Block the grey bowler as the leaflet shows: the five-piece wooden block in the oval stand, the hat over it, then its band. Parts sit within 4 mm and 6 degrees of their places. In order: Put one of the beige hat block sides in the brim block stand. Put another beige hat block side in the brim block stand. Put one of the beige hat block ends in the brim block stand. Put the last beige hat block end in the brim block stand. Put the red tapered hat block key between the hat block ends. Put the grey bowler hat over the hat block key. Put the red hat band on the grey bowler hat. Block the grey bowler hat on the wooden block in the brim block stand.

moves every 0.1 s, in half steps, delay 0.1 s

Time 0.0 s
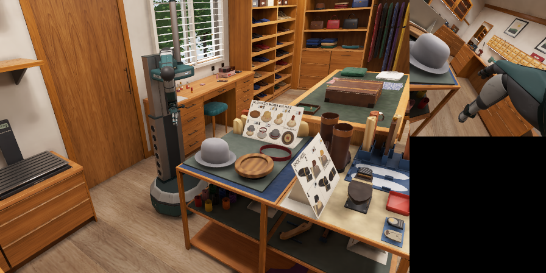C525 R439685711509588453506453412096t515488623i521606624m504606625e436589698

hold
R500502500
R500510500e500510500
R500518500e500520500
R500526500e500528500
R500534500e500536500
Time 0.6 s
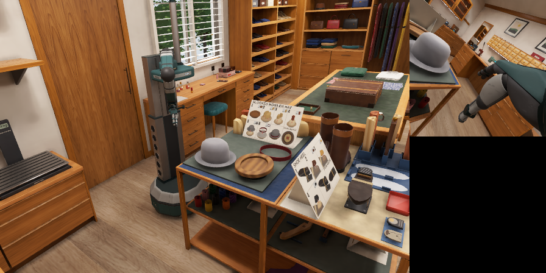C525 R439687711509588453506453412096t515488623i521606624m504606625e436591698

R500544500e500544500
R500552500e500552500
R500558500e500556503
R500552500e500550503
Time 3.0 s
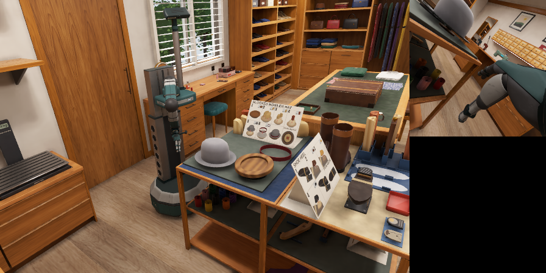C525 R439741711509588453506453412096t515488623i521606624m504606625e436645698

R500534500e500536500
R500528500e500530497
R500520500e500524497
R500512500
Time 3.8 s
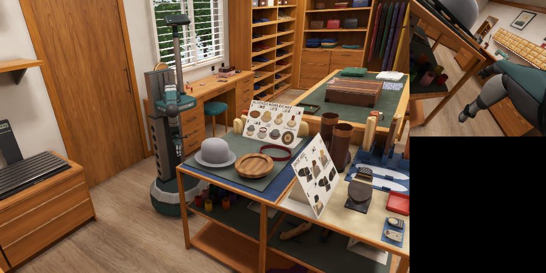C525 R439750711509588453506453412096t515488623i521606624m504606625e436654698

R496452452513488527500
R494438439515484534500
R494424431518478539500
R492418427521476542500
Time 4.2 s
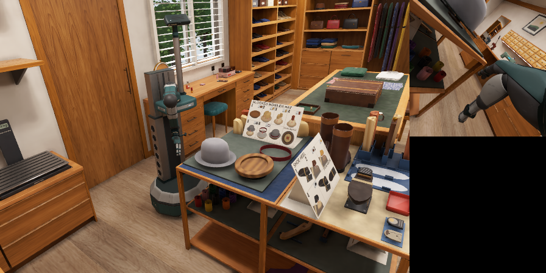C525 R437741702496592461521463409096t515488623i521606624m504606625e435630696

R491414428524472542500
R488412431527470542500
R486408437527466542500
R486406442527464539500
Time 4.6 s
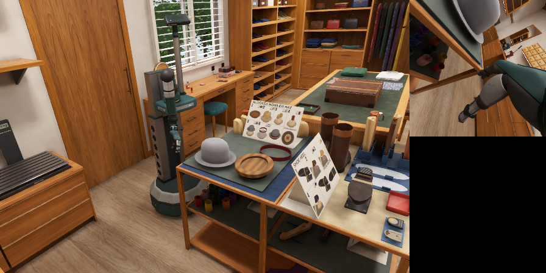C525 R435726689476593472544485411096t515488623i521606624m504606625e433589709

R484406449528462537500
R483404457529458536500
R481406465529456533500
R479408472529456530500
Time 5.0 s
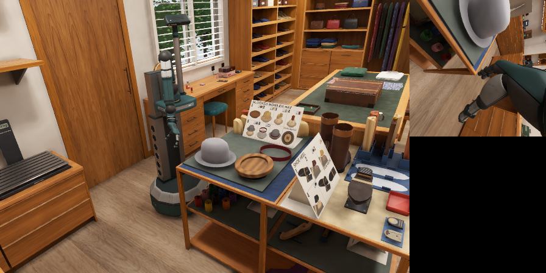C525 R430703676454587481569521430096t515488623i521606624m504606625e430566731

R478408477529454528500
R475408482529454525500
R473408491530452523500
R472408498532452519500
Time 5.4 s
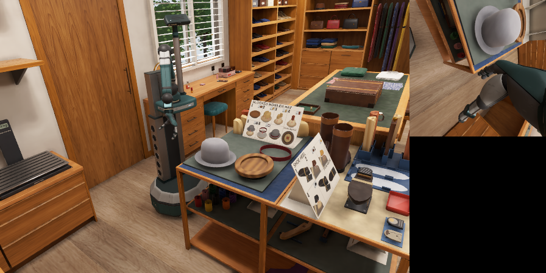C525 R425682671443579480580548464096t515488623i521606624m504606625e428558746

R470410502532450516500
R469410506531450513500
R469416509530454509500
R472426512526460505500
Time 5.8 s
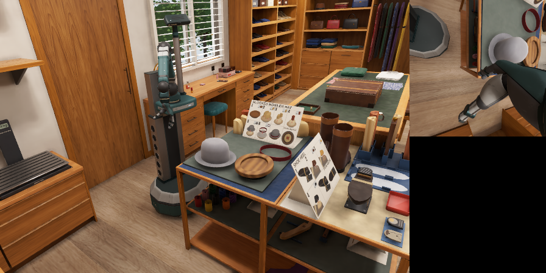C525 R420662672441577475578562507096t515488623i521606624m504606625e427554753

R479448510520470502500
R485466507513480501500
R492484503508490500500
hold
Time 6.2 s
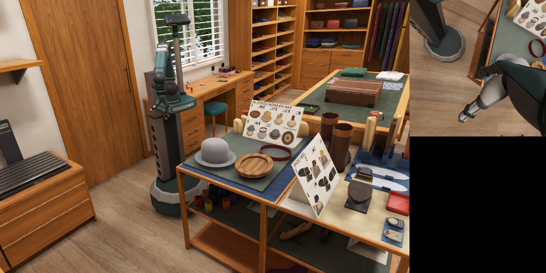C525 R415649674446579473572561534096t515488623i521606624m504606625e426554756

hold
hold
hold
B500500503
B499500510
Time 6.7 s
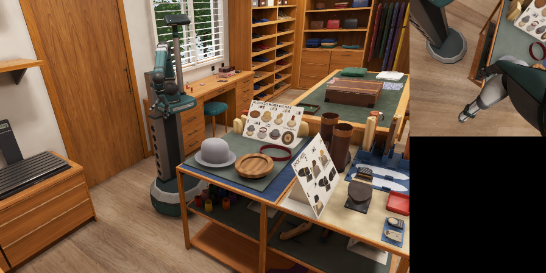C525 R415649674446580473572560536096t515488623i521606624m504606625e426554756

B498500518
B497500525
B497500531
R501500499 B496500537
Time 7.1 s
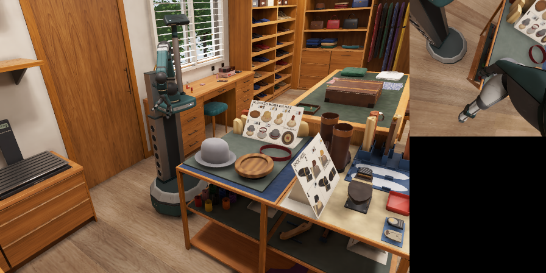C525 R420649675447580471570560539096t515488623i521606624m504606625e427554757

B496500544
B495500550
B494500556
R501500501 B493500561
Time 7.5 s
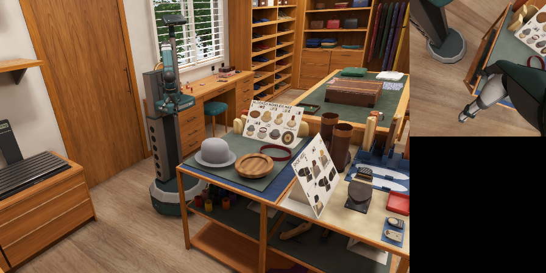C525 R432649677451580466565560546096t515488623i521606624m504606625e430554759

B493500566
B493500570
B493499574
B492499578
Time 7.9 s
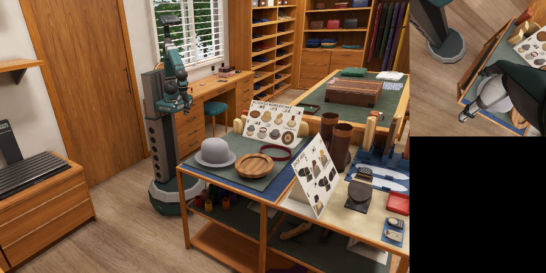C525 R454649685459580456554560559096t515488623i521606624m504606625e434554765

B492499580
B491499582
B491499584
B491499585
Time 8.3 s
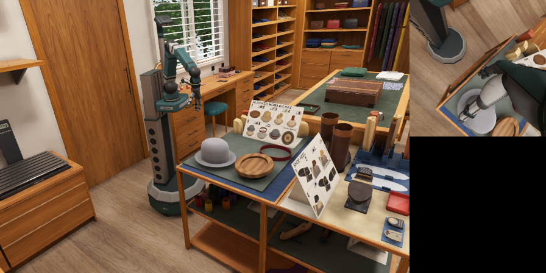C525 R476649699471580447539560570096t515488623i521606624m504606625e438554772

B491499586
B491499585
B492499584
B492499584
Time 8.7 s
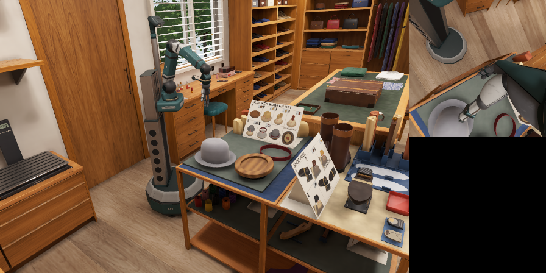C525 R495649720485580442520560577096t515488623i521606624m504606625e440554781

B492499583
B492499579
B492499576
B492499573
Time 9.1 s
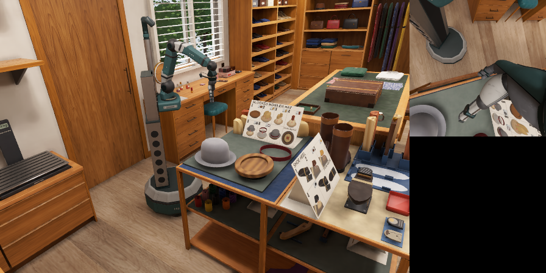C525 R508649744500580440500560580096t515488623i521606624m504606625e439554789

B493499569
B493499564
B494499559
B495499553
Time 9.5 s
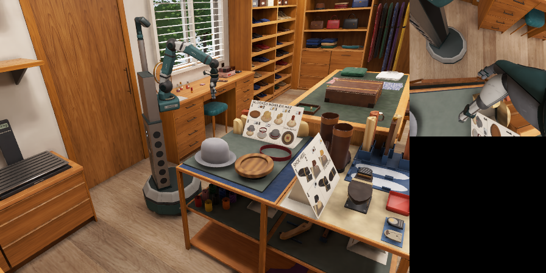C525 R513649766512580441483560578096t515488623i521606624m504606625e437554796

B495499548
R501500499 B496499542
B497500536
B497500529
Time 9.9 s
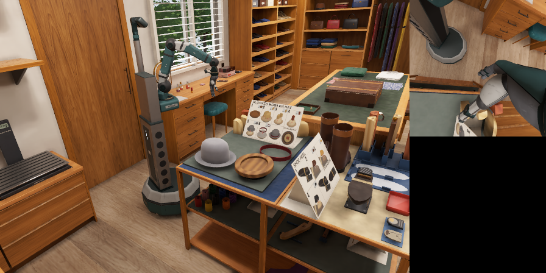C525 R515649781521580444472560575096t515488623i521606624m504606625e435554801

B498500522
B499500515
R500500497 B499500509
B501500503
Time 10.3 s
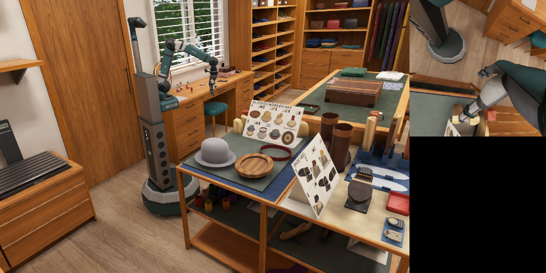C525 R515649789525580445467560573096t515488623i521606624m504606625e434554803

B506500500
R501500501 B514500500
B521500501
B528500503
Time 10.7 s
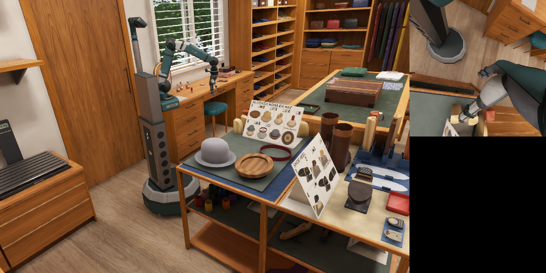C525 R517649790525580445467560573096t515488623i521606624m504606625e436554804

B535500504
B542500504
B548500503
B552500503
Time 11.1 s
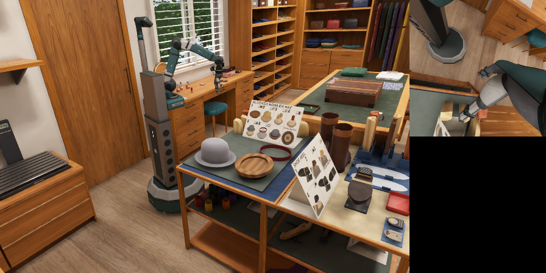C525 R528649800525580445467560573096t515488623i521606624m504606625e447554813

B557500503
B562500503
B566500502
B568500503
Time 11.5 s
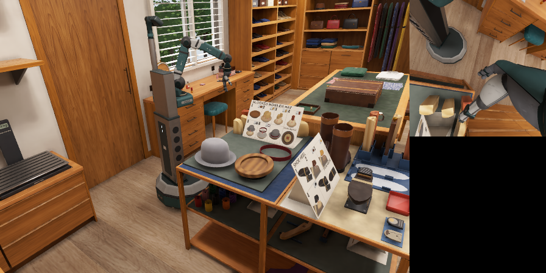C525 R548649815525580446466560572096t515488623i521606624m504606625e466554828

B571500503
B573500503
B573500503
B574500503
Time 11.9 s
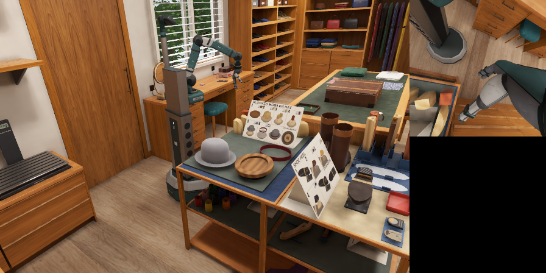C525 R572649834526580446466560572096t515488623i521606624m504606625e490554846

B573500503
B572501503
B569501503
B567500501
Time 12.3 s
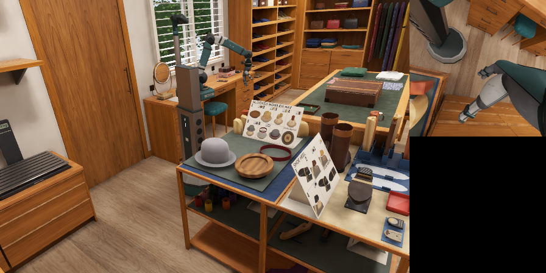C525 R597649854526580446465560572096t515488623i521606624m504606625e515554866

B563500500
B559500502
B554500502
B549500502
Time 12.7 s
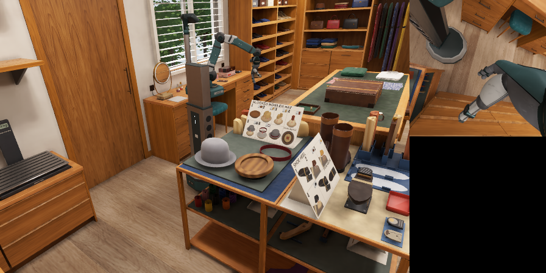C525 R618649872526580446465560572096t515488623i521606624m504606625e536554883

B543500502
B537500501
B531500501
B524500501
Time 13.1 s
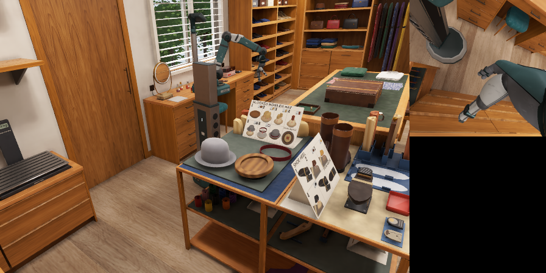C525 R633649884526580446464560572096t515488623i521606624m504606625e551554895

B516500500
B509500499
hold
hold
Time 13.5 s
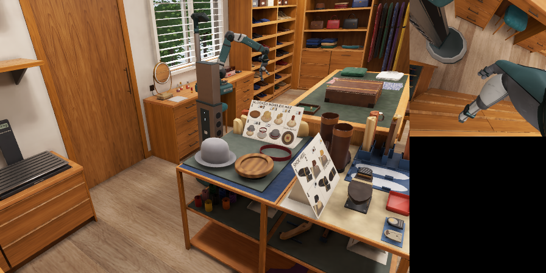C525 R639649889527580446464560571096t515488623i521606624m504606625e557554900

hold
B501500499
B503500494
B507500486
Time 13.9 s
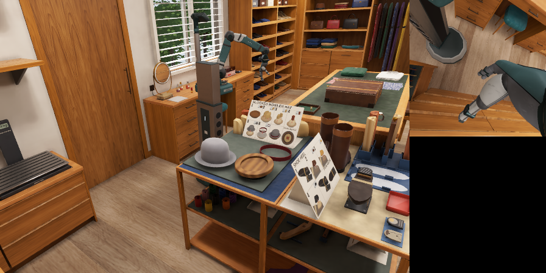C525 R639649889527580446464560572096t515488623i521606624m504606625e557554900

B510500477
B514500470
R501500499 B518499462
B521499455
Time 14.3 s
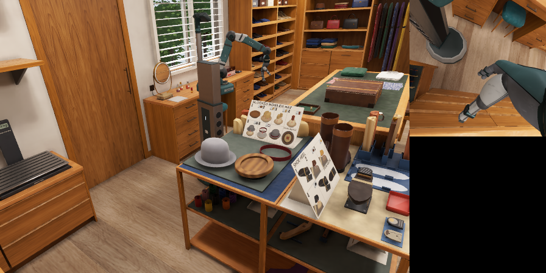C525 R642649885523580445469560574096t515488623i521606624m504606625e561554900

B524499450
B527499444
R500500500 B530498437
B532498431
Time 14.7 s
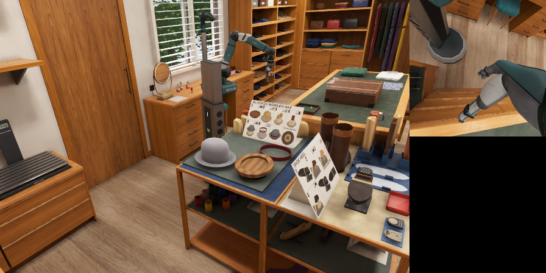C525 R648649872515580442480560577096t515488623i521606624m504606625e570554900

B534498428
B535497424
B537497420
R500500497 B538497419
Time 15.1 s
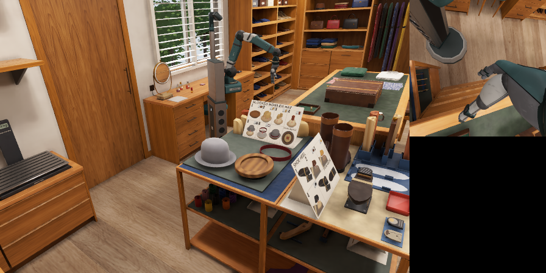C525 R653649853502580440497560580096t515488623i521606624m504606625e583554897

B539497418
B539497416
B539497416
B539497417
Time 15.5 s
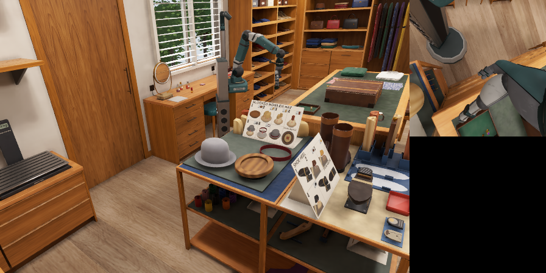C525 R653649830487580441517560578096t515488623i521606624m504606625e597554890

B538497418
B537497420
B536497424
B534497428
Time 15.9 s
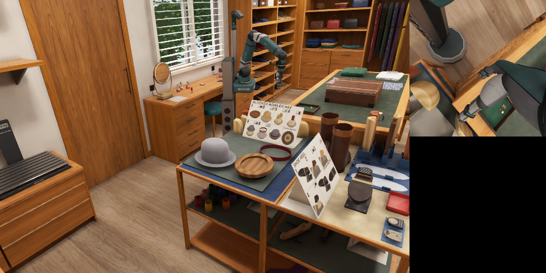C525 R648649808473580446536560571096t515488623i521606624m504606625e608554880

B532497432
R500500500 B530498438
B527498444
B524498449
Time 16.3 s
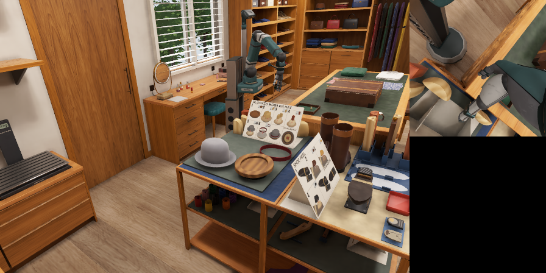C525 R640649791462580453550560563096t515488623i521606624m504606625e616554870

B521498455
B517499463
R501500501 B514499471
B510499477
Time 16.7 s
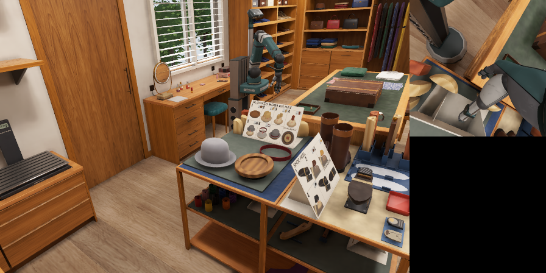C525 R633649781456580459558560555096t515488623i521606624m504606625e619554862

B507499484
R501500501 B503499491
hold
hold
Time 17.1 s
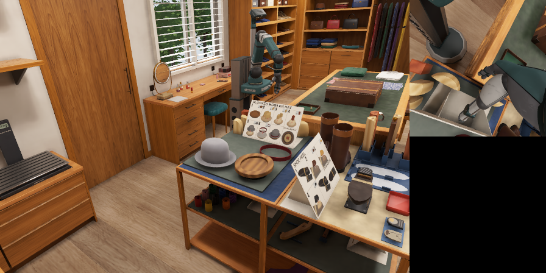C525 R631649778454580461560560552096t515488623i521606624m504606625e621554859

hold
hold
hold
hold
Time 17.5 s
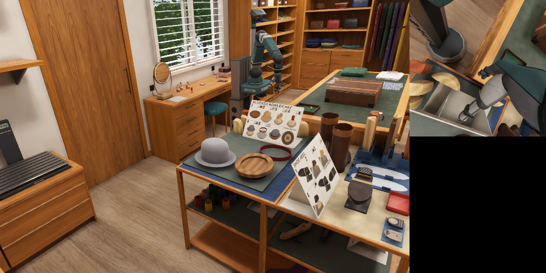C525 R631649778454580461560560552096t515488623i521606624m504606625e621554860

R508508488 B500500500
R518516473500498500500
R530526454500496500500
R539534441500494500500
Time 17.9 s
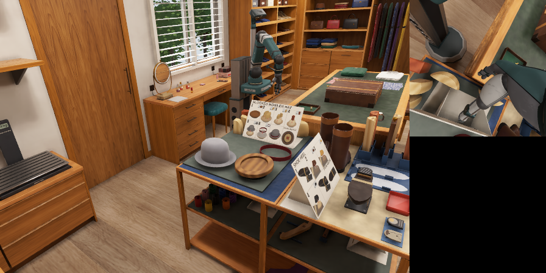C525 R632650775455580461560560553096t515488623i521606624m504606625e622555856

R546540431500492500500
R552544425500492500500
R553546421499494499500
R553546421497492500500
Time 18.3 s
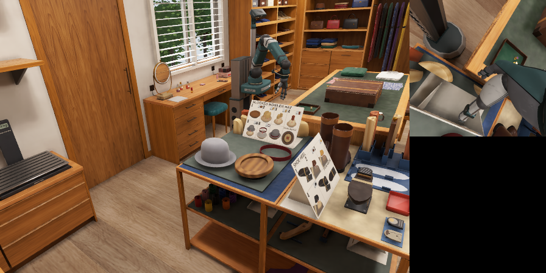C525 R642658761456580459557560556096t515488623i521606624m504606625e628563841

R553546421499492499500
R553546421499492499500
R553546421499492499500
R552546422499492499500
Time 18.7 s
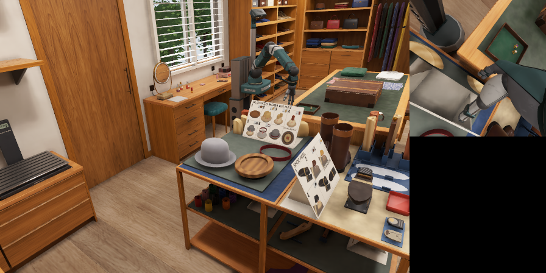C525 R653668744458580457555560559096t515488623i521606624m504606625e635577825

R548542429497494500500
R541536439497494500500
R530524454
R520516470499496499500
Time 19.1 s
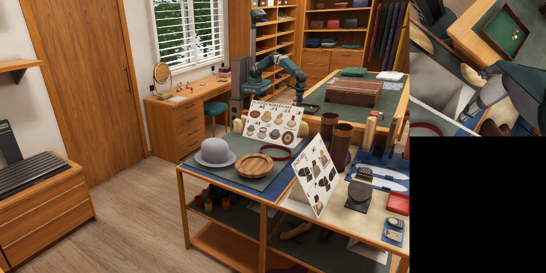C525 R663677729460580455552560561096t515488623i521606624m504606625e641596813

R509508484
hold
hold
hold
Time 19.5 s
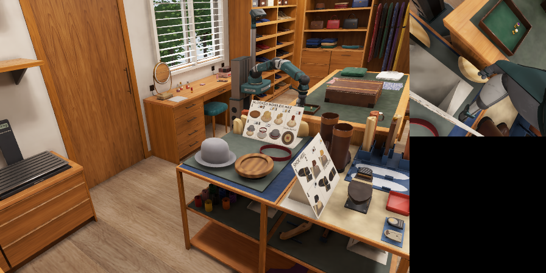C525 R666679724461580454551560562096t515488623i521606624m504606625e643604810

Rt500506501i501509496m500511498
Rt499513502i501510496m500515496
Rt498521502i501509495m500514496
Rt499522501i501509495m500511497
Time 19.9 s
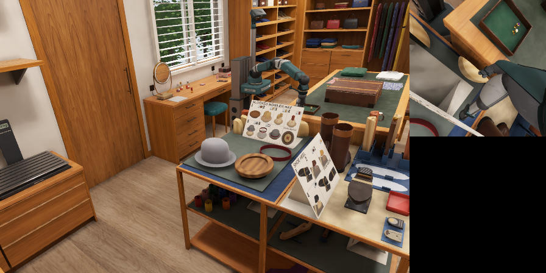C525 R666679724461580454551560562096t515494624i522611622m504615624e643603810

Rt501520499i501509495
Rm500504499
hold
hold
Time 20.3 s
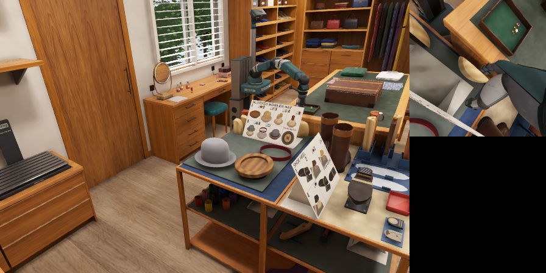C525 R666679724461580454551560561093t515516625i523621617m504626621e643603810

hold
hold
R502514510500498500500
R500530517
R500544517499498499500
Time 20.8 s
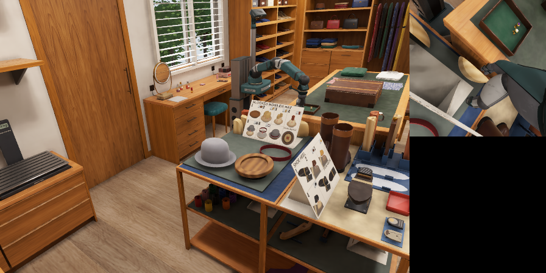C525 R666681725462580454551560562090t515520624i523623616m504626620e643603810

R500554511499498499500
R502560504500498500500
R500560500
R500560500
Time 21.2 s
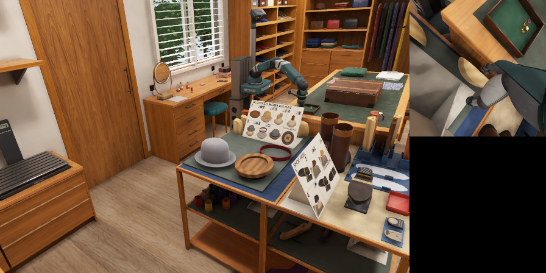C525 R666692727462580453550560562090t515520624i523623616m504626620e644603810

R500560500
R500560500
R500556500
R500548500
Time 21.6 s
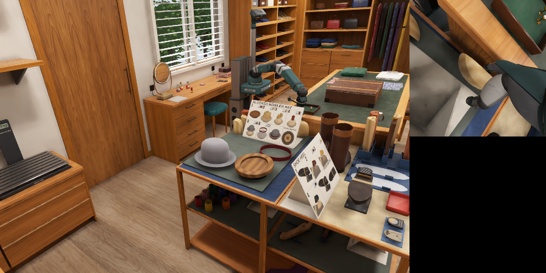C525 R666705727462580453550560562090t515520624i523623616m504626620e645611808

R500538500
R497528497
R496520496
R496512496
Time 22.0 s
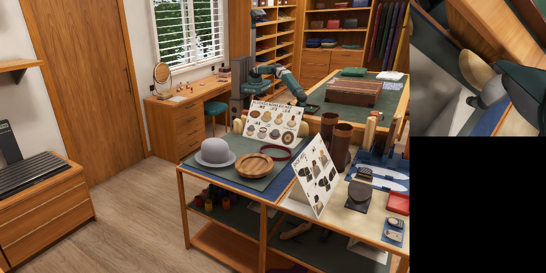C525 R666713727462580453550560562090t515520624i523623616m504626620e645616806

hold
hold
hold
Rt498510502i499491505m500499501
Rt501522496
